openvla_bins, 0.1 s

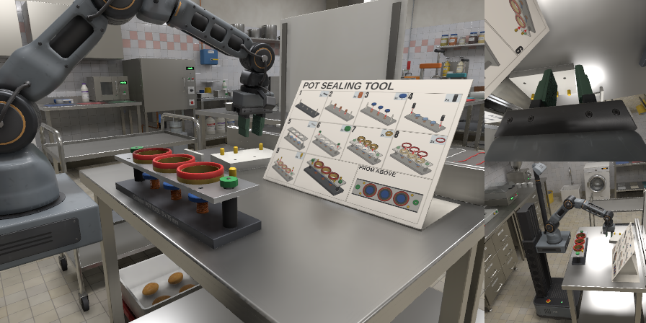R 22 -83 884, -7 93 35, -86 12 -50, 32. Base. Camera 273, -1 -97 -24

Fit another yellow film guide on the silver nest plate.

131 126 147 137 141 135 86 128 128 128
